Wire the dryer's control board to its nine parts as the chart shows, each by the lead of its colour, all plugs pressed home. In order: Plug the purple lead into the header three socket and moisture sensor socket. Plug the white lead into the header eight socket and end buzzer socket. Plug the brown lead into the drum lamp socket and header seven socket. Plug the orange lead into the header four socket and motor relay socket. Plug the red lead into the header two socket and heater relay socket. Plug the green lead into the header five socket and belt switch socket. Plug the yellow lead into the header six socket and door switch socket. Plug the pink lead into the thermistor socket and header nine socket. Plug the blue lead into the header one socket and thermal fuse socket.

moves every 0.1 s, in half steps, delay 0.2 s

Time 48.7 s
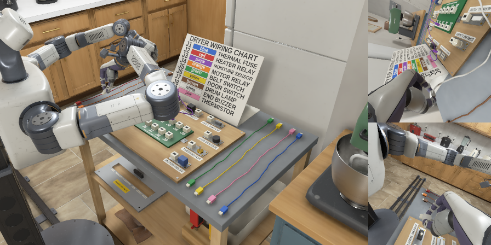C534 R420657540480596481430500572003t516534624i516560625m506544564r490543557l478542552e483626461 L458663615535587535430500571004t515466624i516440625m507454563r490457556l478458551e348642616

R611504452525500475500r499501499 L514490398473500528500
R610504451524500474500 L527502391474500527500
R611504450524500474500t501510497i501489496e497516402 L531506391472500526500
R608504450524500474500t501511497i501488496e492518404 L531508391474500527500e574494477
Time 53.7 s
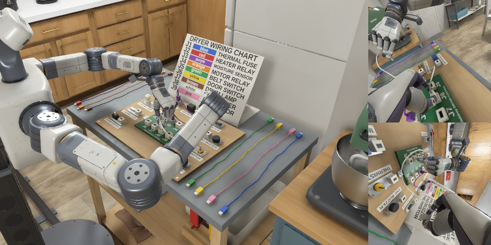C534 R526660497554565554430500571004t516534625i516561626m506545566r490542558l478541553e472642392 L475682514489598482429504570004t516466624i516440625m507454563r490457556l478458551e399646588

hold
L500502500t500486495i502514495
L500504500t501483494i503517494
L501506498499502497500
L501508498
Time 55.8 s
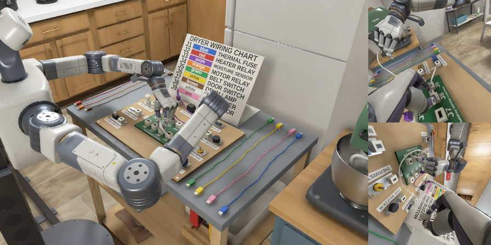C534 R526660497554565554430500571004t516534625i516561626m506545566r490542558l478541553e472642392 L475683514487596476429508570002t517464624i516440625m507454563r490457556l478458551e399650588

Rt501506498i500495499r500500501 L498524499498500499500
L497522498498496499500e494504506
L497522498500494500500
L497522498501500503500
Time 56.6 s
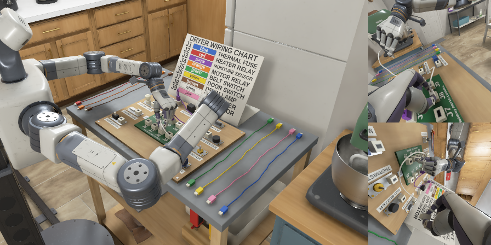C534 R526660497554565554430500571003t516534624i515561626m506545566r490542559l478541553e472642392 L475684514489596473429511570002t516464623i516440625m507454563r490457556l478458551e397651590

hold
L499516497505500503500t501484494i503516494
L500510496509498505500t500499500i500501500
Ri501493498l500500501 L502504497513496505500t500502500i500498500
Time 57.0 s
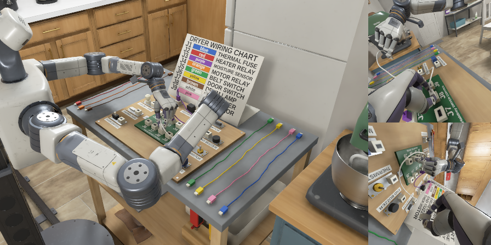C534 R526660497554565554430500571003t516534624i515562626m506545566r490542559l478541553e472642392 L475684514488596473431512571002t517464623i516440625m507454563r490457556l478458551e398652589

L502500497511496504500t500503500i499497500
L502494497508498502500
hold
Li500501500
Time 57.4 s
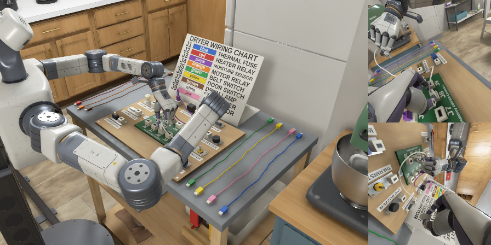C534 R527660497554565554430500571004t516534624i515561626m506545566r490542559l478541553e472642392 L475685514486597480429505570007t517467624i516437625m507454563r490457556l478458551e399649588

Li500501500
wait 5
L502492501
L503480504
L504462505
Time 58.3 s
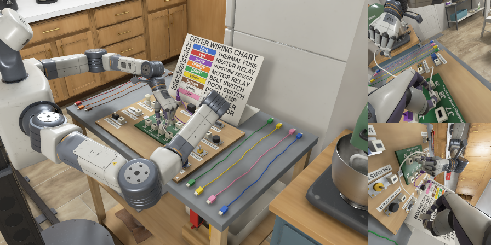C534 R526660497554565554430500571004t516534624i515561626m506545566r490542559l478541554e472642392 L475684514486597481429504570007t517468624i515437625m507454563r490457556l478458551e400648588

R499500502t499505499l501500500 L507448508
R495502504 L512442516504500497500t500501500m500500502r500501501l500501501
R489504512 L518446526508500493500t499502500i500499500m500503504r500500503
R477510524 L529460539515500485500t499503501m500501504r500501504l501502505e502460501
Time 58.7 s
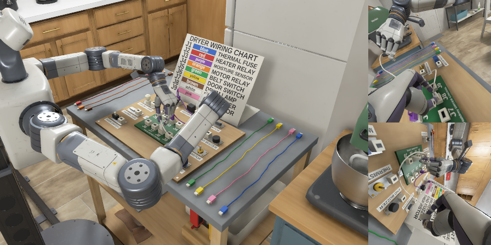C534 R527660497554565554430500571004t516534624i515561626m506545566r490542559l478541554e472642392 L476678515486597480429504570007t517468624i515437625m507454563r490457556l478458551e400645588

R469518535 L538474551522500480500t498502501m499501507r500502507l501501504e495462504
R466536541 L544488561528500474500m499499505l501502504e498466503
R469552535 L546494565531500474500t499501500m500500503r500501504l500501505
R478564522 L548498566532500472500m500500502r500500502
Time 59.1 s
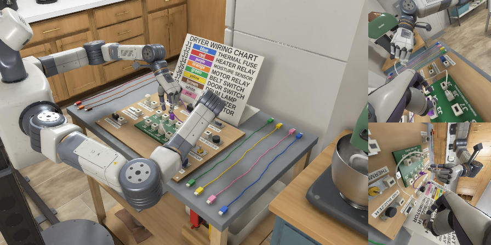C534 R523662501554565554430500571004t515534625i515561626m506545566r490542559l479541554e472643393 L482669522494599490429503571010t516470624i516435625m507456567r490459561l479460555e401637588

R491572509 L548498566533498470500m500500502r500500502
R499564502 L548498566533498470500m500500502
R500550500e498510499 L548498566532500472500m500500502
R500530500e500502500 L545500562529500473500m500500502
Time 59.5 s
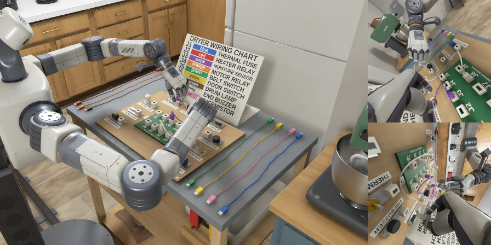C534 R518673506554565554430500571004t515534625i515561626m506545566r490542559l479541554e473646394 L491669535513599510430502571010t515471624i516435625m506456571r490460565l478461559e400634589

R500518500 L542498556526500473500
L531498543521500479500e495492504
L521498528514500487500
Rt502505498 L510500515508500493500
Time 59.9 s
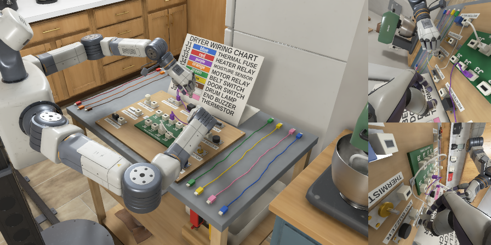C534 R519680506554565554430500571004t515534625i515561626m506545566r490542559l479541554e472647394 L501668548530591529429501571010t515471624i516435625m506456574r490460566l478461560e399632589

hold
R500500500
hold
hold
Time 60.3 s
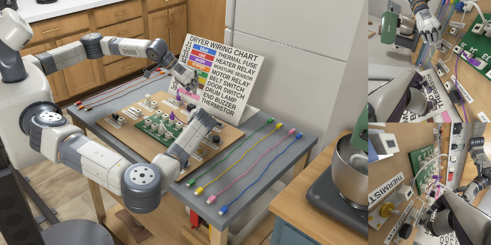C534 R518681506554565554430500571004t516534624i515561626m506545566r490542559l479541554e472647394 L504668552536587535430500571010t515471624i516435625m506456574r490460566l478461560e398631590

R502506501505498496500
R503512504508496491500t499505499
R501514503
R499510502
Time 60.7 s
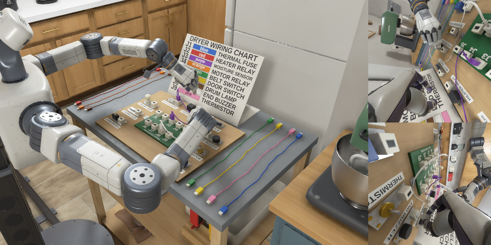C534 R519681506555564554429500571004t516534624i515561626m506545566r490542559l479541554e472647394 L504668552536587535430500571010t515471624i516435625m506456574r490460566l478461560e398631590

R500508500
R500506500501500503500
R502502501490500513500
R503500502480500523500
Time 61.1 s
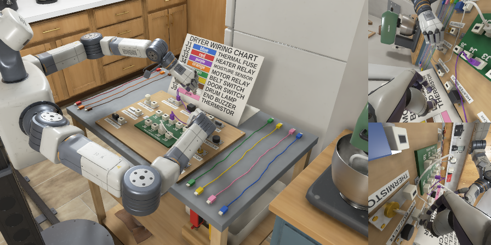C534 R519683507556560557428501570004t515533624i515561626m506545566r490542559l479541554e472649393 L504668552536587535430500571010t515471624i516435625m506456574r490460566l478461560e398631590

R506498506472502530500
R506498506469502531500
R504498505469502531500e527480550
R505498503470502529500
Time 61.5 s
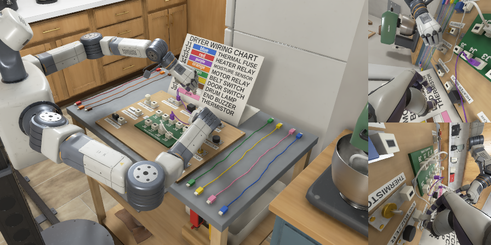C534 R519683507548572550429499570004t515534624i515561626m506545566r490542559l479541554e475648398 L504668552536587535430500571010t515471624i516435625m506456574r490460566l478461560e398631590

R504496505470502529500t503506499
R504498505470502529500
R506498506469502531500
R506500506470502529500t501505498
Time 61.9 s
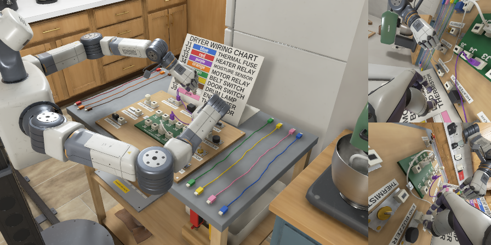C534 R519684507532589533430499571004t515534624i515560626m506545566r490542559l479541554e480645408 L504668552536587535430500571010t515471624i516435625m506456574r490460566l478461560e398631590

R504498505480500519500t499507498i501492498
R501500503i501493498
hold
hold
